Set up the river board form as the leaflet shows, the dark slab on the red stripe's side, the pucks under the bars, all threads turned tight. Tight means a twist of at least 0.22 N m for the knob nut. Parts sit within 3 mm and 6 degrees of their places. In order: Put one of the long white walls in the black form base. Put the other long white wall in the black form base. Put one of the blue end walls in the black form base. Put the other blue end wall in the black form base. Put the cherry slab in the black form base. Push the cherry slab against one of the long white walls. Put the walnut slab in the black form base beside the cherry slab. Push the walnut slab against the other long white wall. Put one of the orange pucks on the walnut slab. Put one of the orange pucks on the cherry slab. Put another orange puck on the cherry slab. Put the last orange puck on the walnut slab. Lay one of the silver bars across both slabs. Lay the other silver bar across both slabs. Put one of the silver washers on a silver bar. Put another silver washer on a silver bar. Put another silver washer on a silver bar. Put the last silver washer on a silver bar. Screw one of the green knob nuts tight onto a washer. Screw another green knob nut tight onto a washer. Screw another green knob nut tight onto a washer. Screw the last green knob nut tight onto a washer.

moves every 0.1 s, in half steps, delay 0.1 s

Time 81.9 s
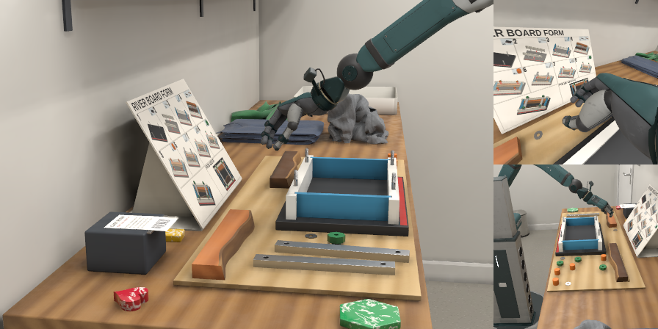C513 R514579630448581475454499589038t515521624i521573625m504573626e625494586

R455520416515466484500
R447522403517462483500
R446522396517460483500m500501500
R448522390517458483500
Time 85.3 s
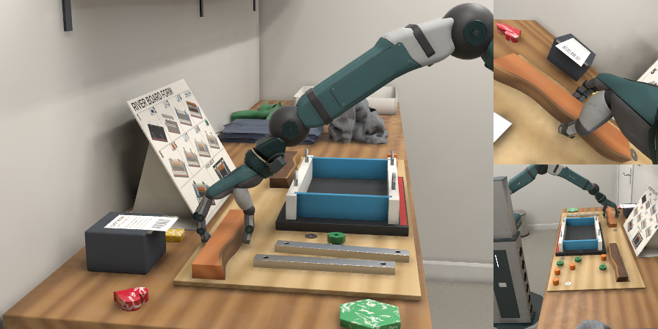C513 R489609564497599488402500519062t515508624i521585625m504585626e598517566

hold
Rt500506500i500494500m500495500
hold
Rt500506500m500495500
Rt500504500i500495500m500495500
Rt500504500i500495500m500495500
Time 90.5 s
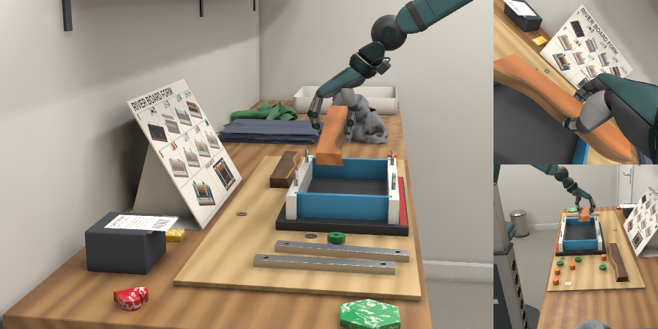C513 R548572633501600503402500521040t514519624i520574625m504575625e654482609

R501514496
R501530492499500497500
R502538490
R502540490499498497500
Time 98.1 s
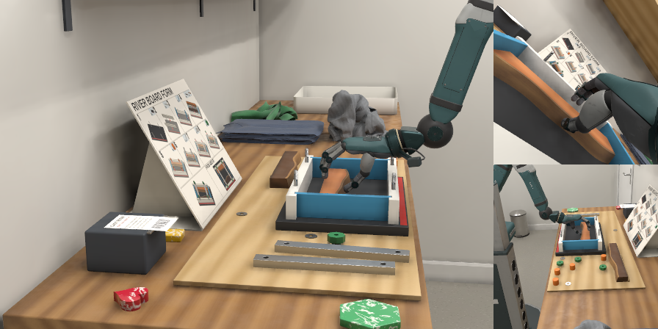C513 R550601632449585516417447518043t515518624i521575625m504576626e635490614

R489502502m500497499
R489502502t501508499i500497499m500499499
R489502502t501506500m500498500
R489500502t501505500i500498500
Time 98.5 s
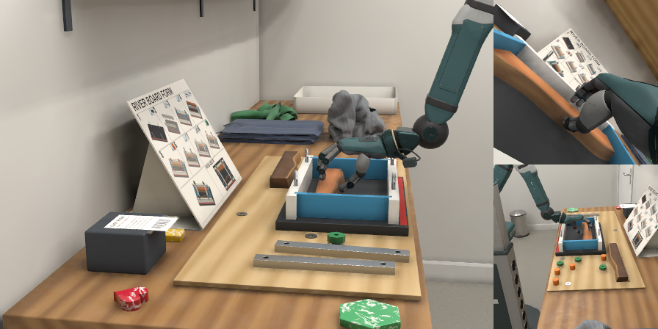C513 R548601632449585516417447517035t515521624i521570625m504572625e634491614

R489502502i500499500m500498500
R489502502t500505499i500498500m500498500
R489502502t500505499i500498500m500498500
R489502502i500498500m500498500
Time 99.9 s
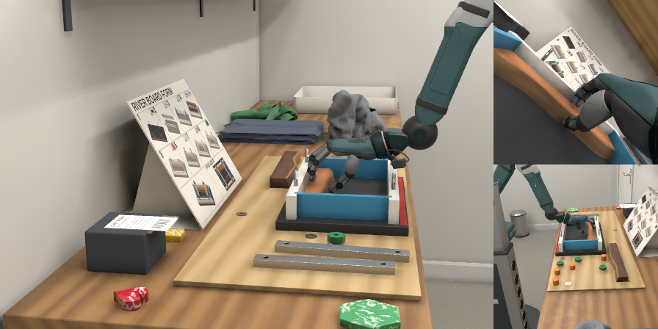C513 R543602633449585515417447517034t515522625i521570625m504570626e631493614

R493500502
R496500500t500503500
hold
hold
hold
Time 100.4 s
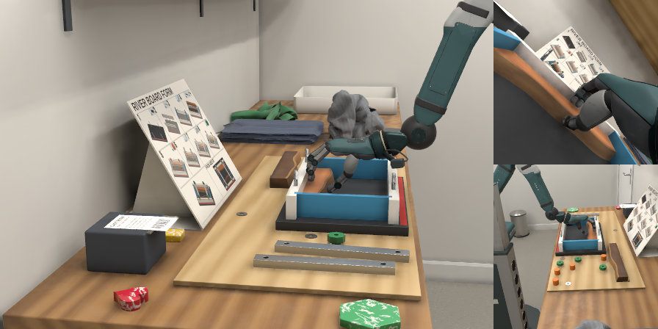C513 R542602633449585515417447517033t515522625i521570625m504570626e631493614

R503480499t500491500i500511500m500511500
R503454499501500498500t500482499i500517500m500517500
R484432498497498490500t500482499
R458422499493498478500t500490499
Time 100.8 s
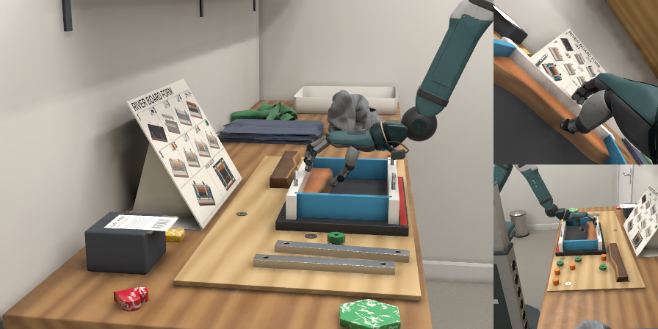C513 R542595633450585515416448517056t515511625i521583626m504583626e635490613

R425434501488498465500
R404454500487498456500
R402468499487498455500
R413476499489498457500
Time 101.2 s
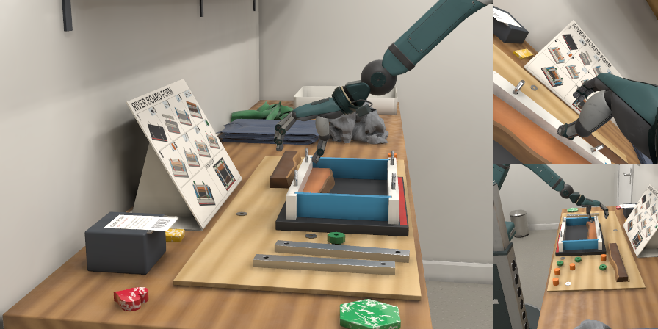C513 R526583633475596507405474519067t515505624i521587625m504587626e639488612

R428480498490500464500t500501501
R442484499493500474500
R468490499497500486500t500501500
hold
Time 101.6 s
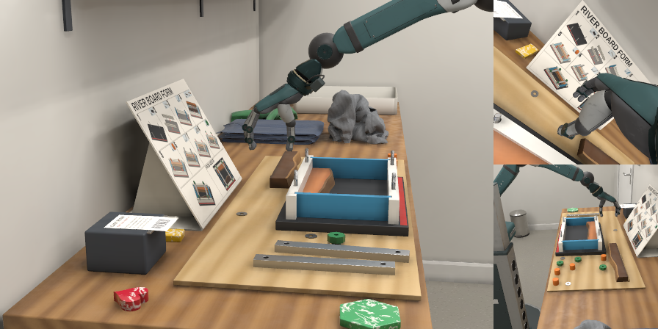C513 R512580632499600500402499519066t515506625i521587625m504587626e625497613

R500498500500500500500
hold
hold
hold
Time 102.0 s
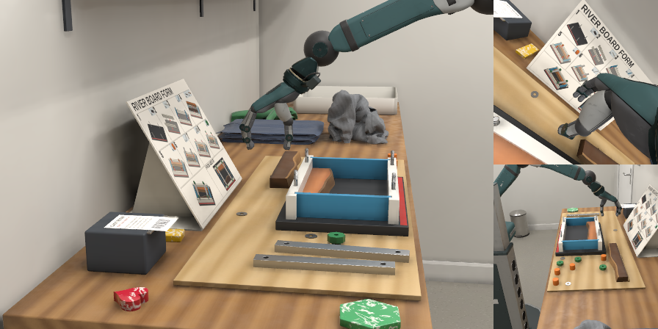C513 R512580632500600500402500519066t515506624i521587625m504587626e623499614

hold
R501500498
R501500496
R501498498
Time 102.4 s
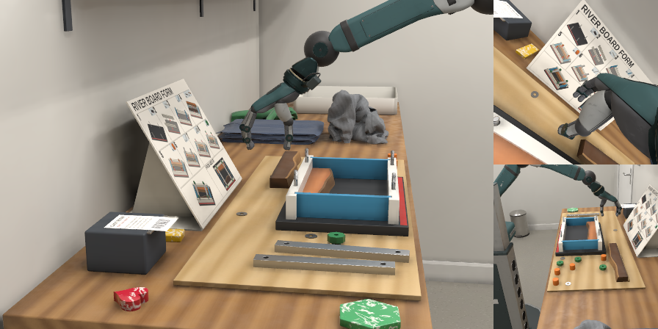C513 R512580632500600500402500519066t515506624i521587625m504587626e623499614

hold
R500500500
hold
B497500500
B489500501
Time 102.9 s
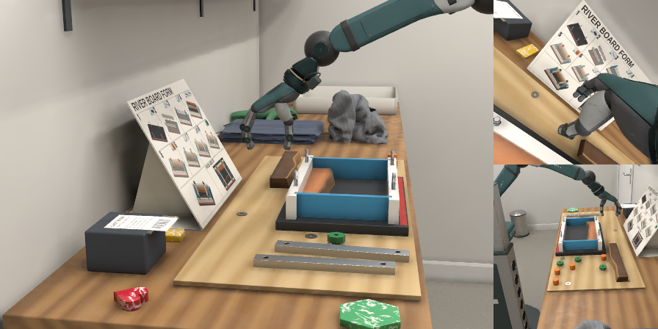C513 R512579632500600500402500519066t515506624i521587625m504587626e623498613

B478500501
B466500502
B456500503
B448500503
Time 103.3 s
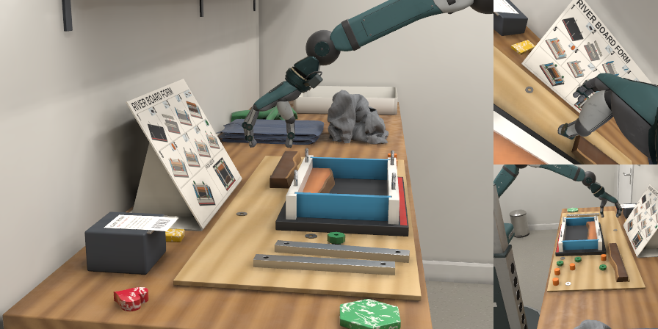C513 R514579640500600500402500519066t515506624i521587625m504587626e625498622

B441500504
B436500504
B434500505
B435500505
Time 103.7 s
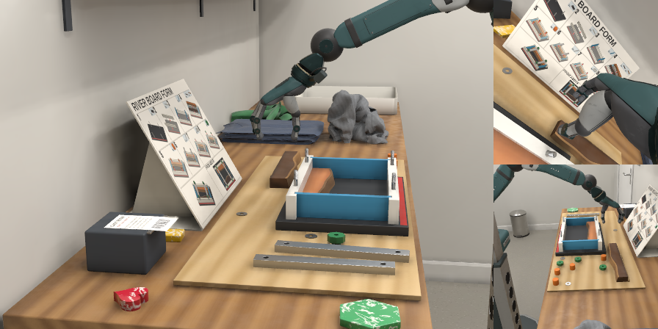C513 R519579662500600500402500518066t515506624i521587625m504587626e630498646

B437500505
B441500504
B448500504
B457500503
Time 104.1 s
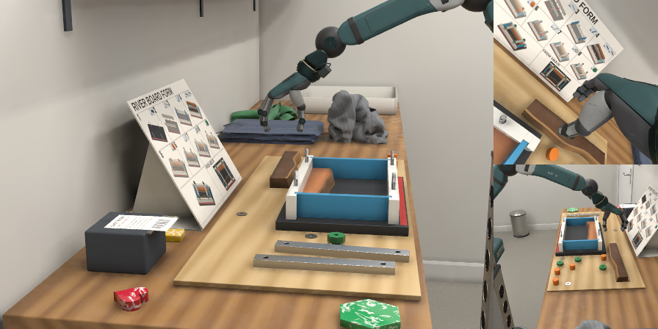C513 R524579687500600500401500517066t515506624i521587625m504587626e636498672

B467500502
B478500501
B489500501
hold
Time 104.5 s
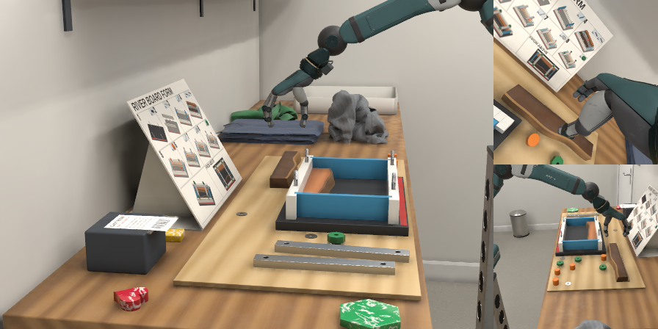C513 R527579701500600500401500516066t515506624i521587625m504587626e638498686

hold
hold
hold
R500524504
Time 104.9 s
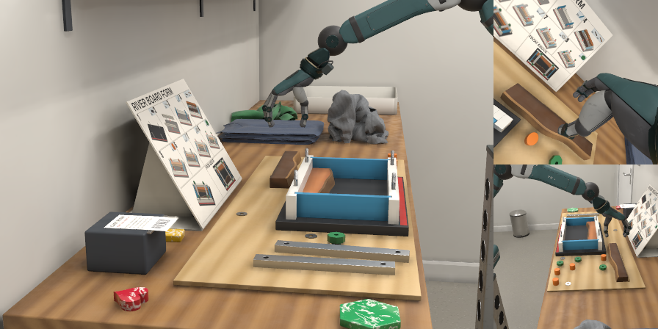C513 R527579701500600500401500516066t515506624i521587625m504587626e639498687

R502550507500502500500
R502570511
R501574513500502500500
R502566511
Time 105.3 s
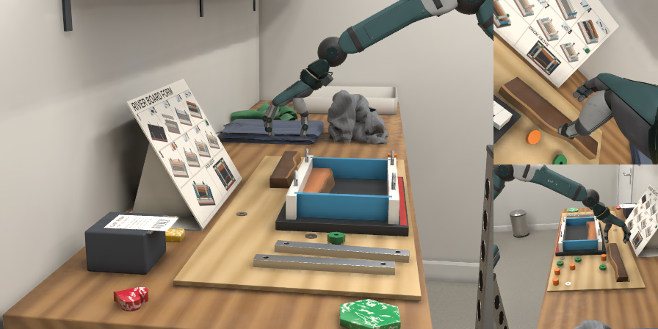C513 R527589702500600500401500517066t515506624i521587625m504587626e636501687

R503552508500502500500
R503530503
hold
hold
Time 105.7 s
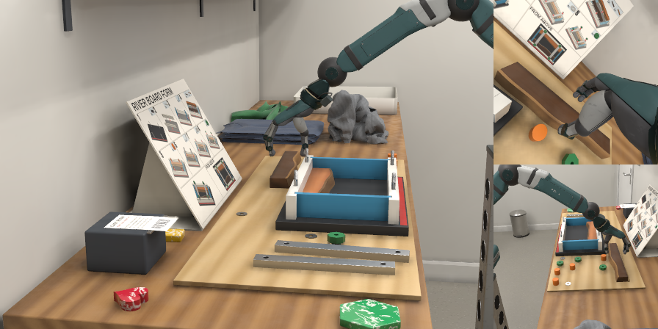C513 R527600704500600500402500518066t515506624i521587625m504587626e632505689

hold
R498520499
R499540497
R499544497
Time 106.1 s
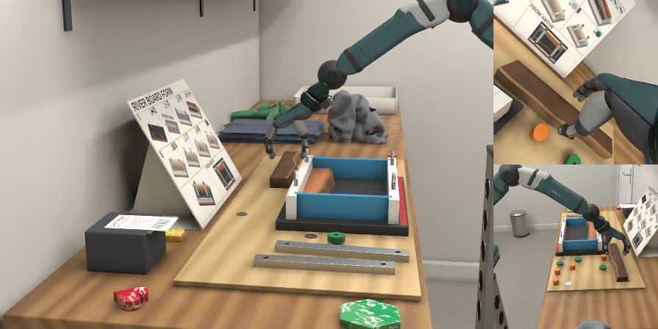C513 R527603704500600500402500518066t515506624i521587625m504587626e632505689

R500532500
R502518501
hold
hold
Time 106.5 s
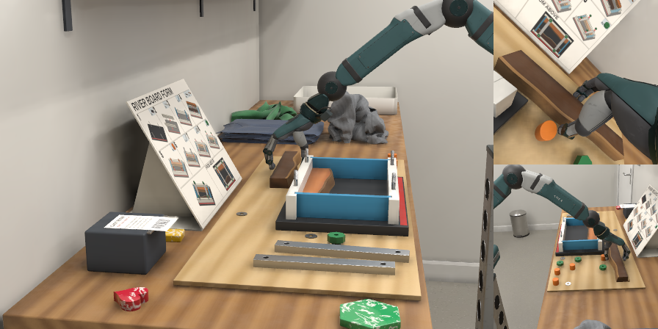C513 R527609704500600500402500518066t515506624i521587625m504587626e629508689

hold
Rt500506500i500495500m500495500
hold
Rt500506500m500495500
Rt500505500i500495500m500495500
Rt500504500i500495500m500494500
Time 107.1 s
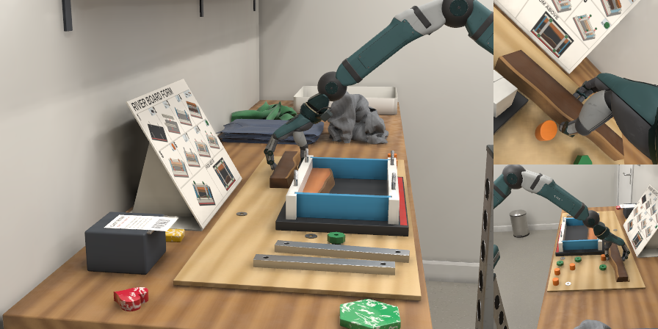C513 R527609704500600500402500518056t515512624i521583625m504583626e629508689

Rt500504500i500495500m500494500
Rt500499500i500499500m500499500
R500500500t501514499i500491499m500495499
Rt502529494i500482497m500490497
Rt503540488i499474494m500486496
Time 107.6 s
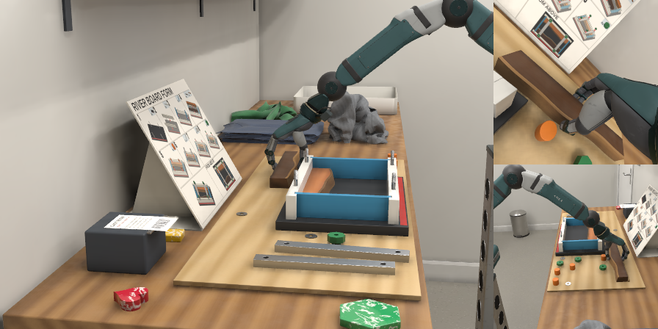C513 R527609704500600500402500518049t515514624i521578626m504579626e629508689

R500482500
R500454500t504540487i499473493m500484496
R500418500
R500390500
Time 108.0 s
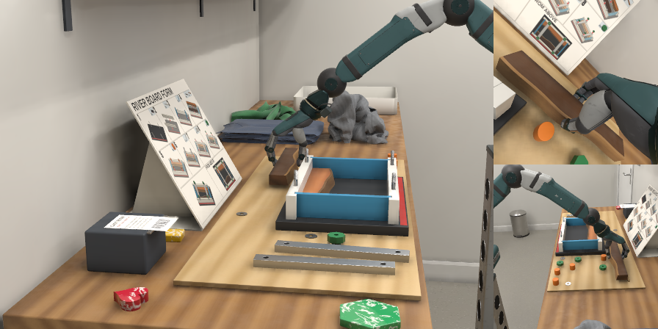C513 R527605704500600500402500518046t515517624i520577625m504578625e631506689

R500376500
R500374500501498498500
R501384498
R503400497503494497500
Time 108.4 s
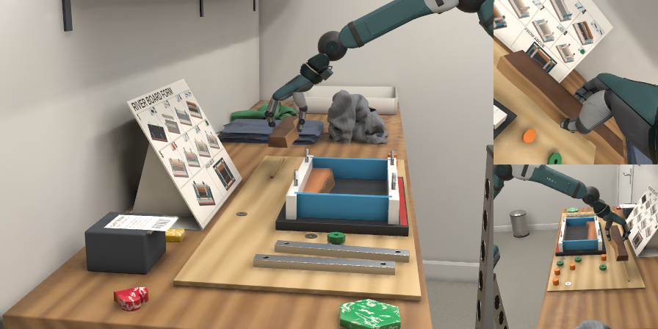C513 R527580704500600500402500518046t516517625i520577625m504577626e639499688

R507422494507488494500
R509446493509482488500
R512468490512476485500
R516486487515468482500
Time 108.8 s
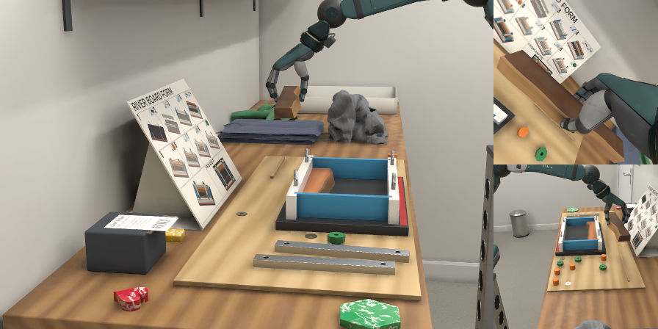C513 R529562703505600505401504510046t516517625i520577625m504577626e642496687

R518496486516464480500
R518500486517464479500
R519500484514464480500t502540486
R521500484514462480500
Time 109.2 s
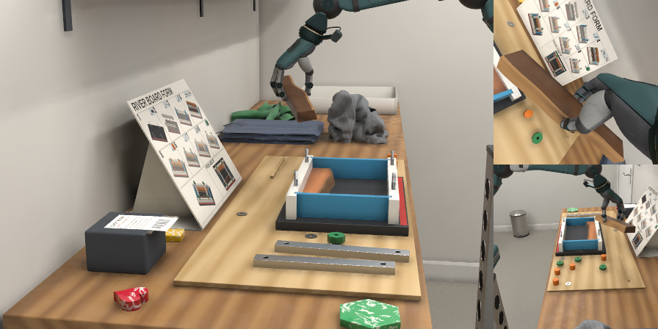C513 R533561701516597519403518486046t516517625i520577625m504577626e640497686

R521500484514462480500
R520500486512462481500
R521500484512460481500
R521500484510460480500
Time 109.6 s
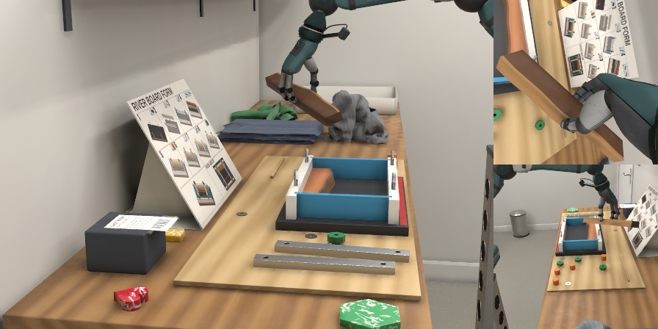C513 R537561698521592534414534461045t515517624i520577625m504577626e637499684

R523500485509460482500
R522500487507460481500
R522498487507460481500
R522500487505460482500
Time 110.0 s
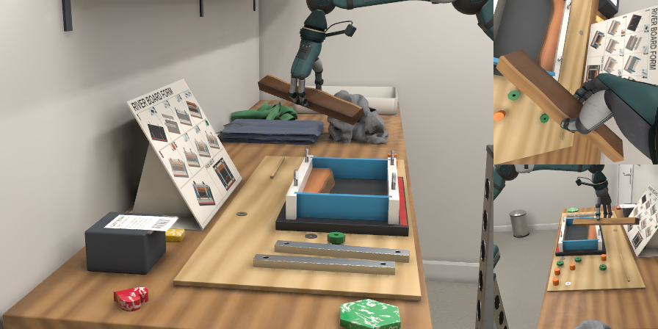C513 R542561696521586547435548441045t515517624i520577625m504577626e636501683

R523500485505460482500
R525500486503460482500
R524500488503460482500
R522500487501458481500
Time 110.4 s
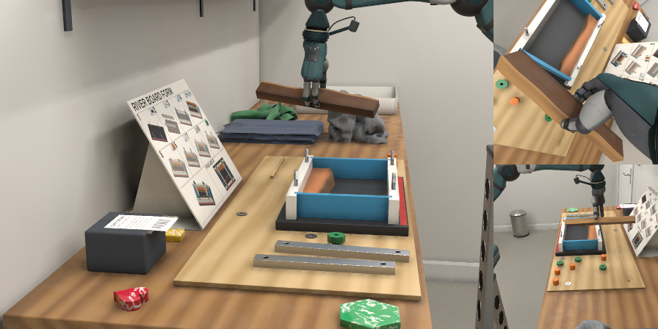C513 R547561693516581556463557427045t515517624i520577625m504577626e635501681

R522498487500458483500
R524498488498460482500
R523498490498460482500
R523498490496460481500
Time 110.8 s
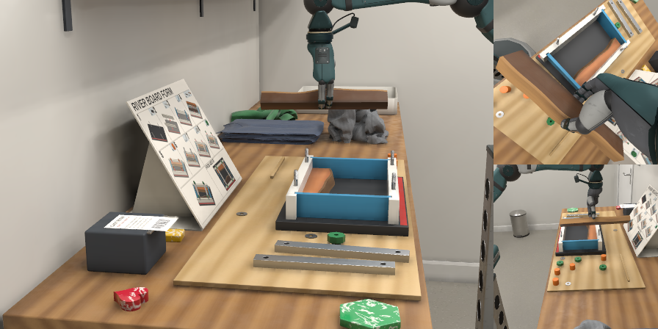C513 R552561691508580560495560420045t515517624i520577625m504577626e634502680

R524498488496460481500
R524498488494460483500
R524498488494460483500
R523498490492460482500
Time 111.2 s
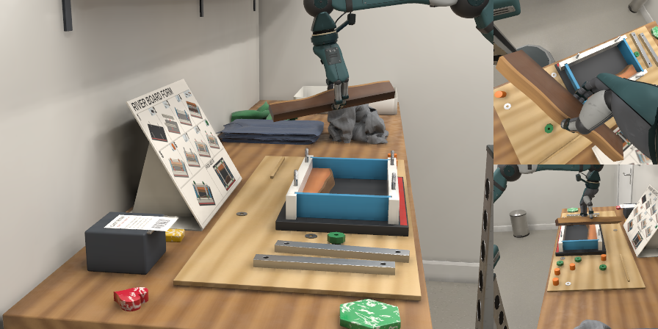C513 R556561688501581559528556422045t515517624i520577625m504577626e634502678

R523498490490460481500
R523498490490460481500
R523498490487462482500
R523498490487462482500
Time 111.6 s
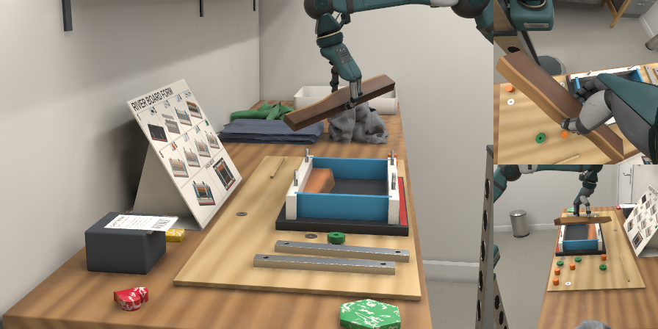C513 R561561686495585552557545432046t515517624i520577625m504577626e634502677

R523496491486462482500
R523496491486464482500
R518500492487468484500
R515504493488474487500
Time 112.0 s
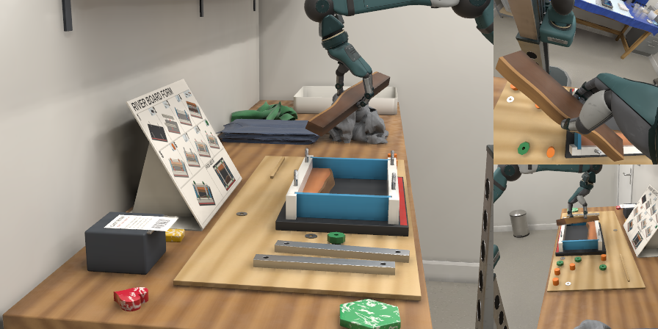C513 R566561683493591541580530448046t515517624i520577625m504577626e634502676

R508514495490478488500
R499526497493484491500
R494524498496492494500
R496510499
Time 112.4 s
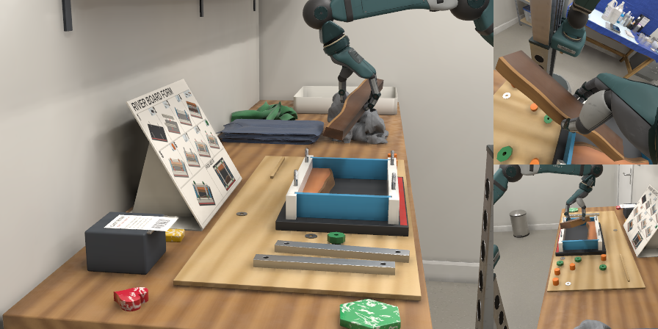C513 R568564682495595532590518460046t515517624i520577625m504577626e632504676

hold
R502498501
hold
B503500500
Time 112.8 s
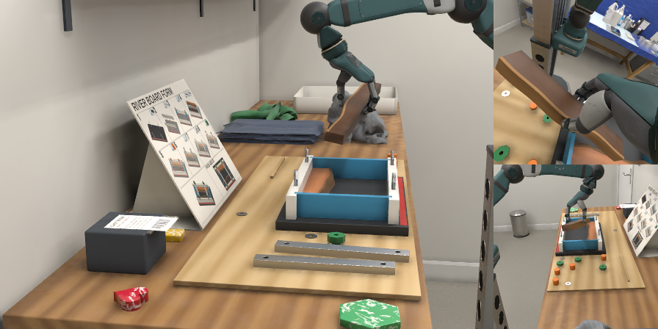C513 R567566682496595531590517461046t515517624i520577625m504577626e631505676

B513500500
B527500499
B541500498
B551500497
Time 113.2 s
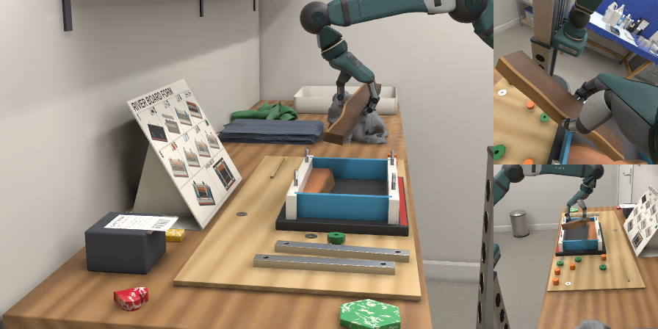C513 R566566677496595531590517460046t515517624i520577625m504577626e630505670

B558500496
B561500495
B559500495
B554500496
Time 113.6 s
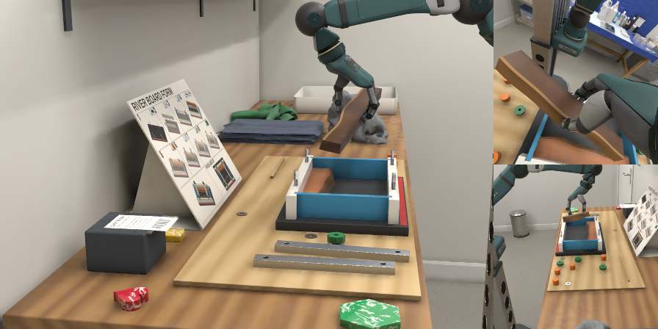C513 R562566654496595532590517460046t515517624i520577625m504577626e626505647

B545500497
B534500498
B520500499
hold
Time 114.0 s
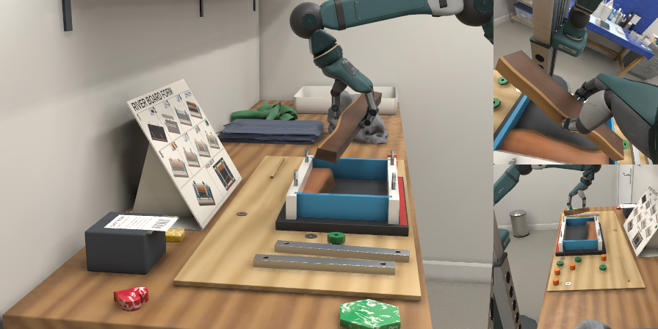C513 R558566635496595532589517459046t515517624i520577625m504577626e622505628

hold
hold
hold
hold
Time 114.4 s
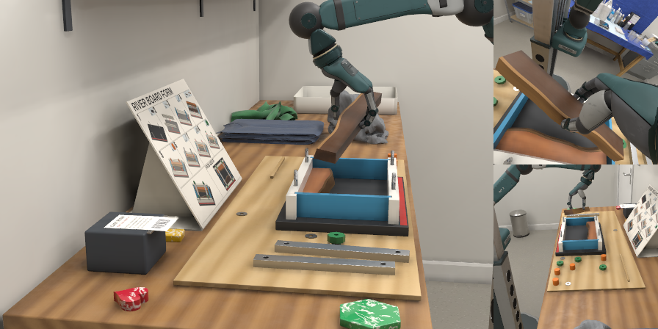C513 R558566634496595532589517459046t515517624i520577625m504577626e621505627

hold
R505500498496494499500
R513502494493490495500
R519504490492484493500
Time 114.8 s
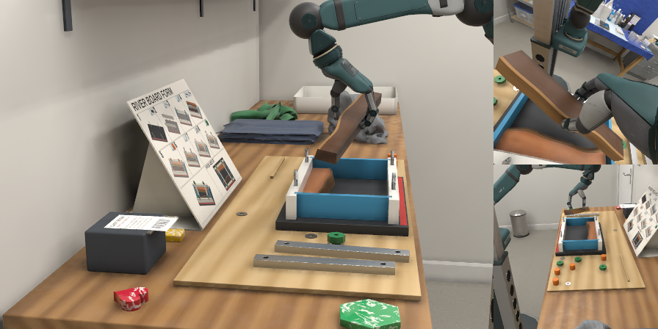C513 R558566634496595531590516460046t515517624i520577625m504577626e621505627

R522506487488480491500
R522510487488480491500
R517516489488482491500
R511526494490484492500
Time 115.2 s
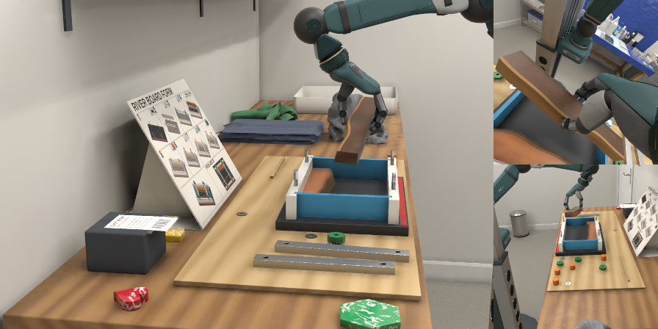C513 R562568631498597523596508472046t515517624i520577625m504577626e623503626

R504534495492488493500
R498540495495492496500
R493544497496496499500
R492540499498498499500
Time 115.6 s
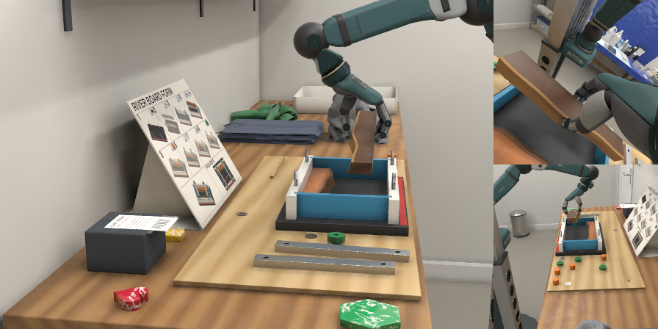C513 R563575629501598517598502481046t515517624i520577625m504577626e621505625

R491530501
R496516500
hold
hold
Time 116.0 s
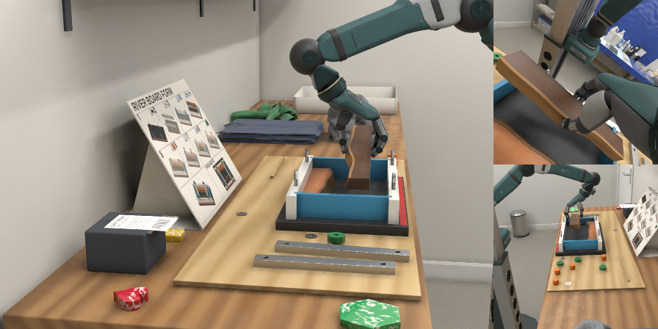C513 R562582629502599517598502482046t515517624i520577625m504577626e618508625

R500498500
hold
hold
R501512498
R499526497
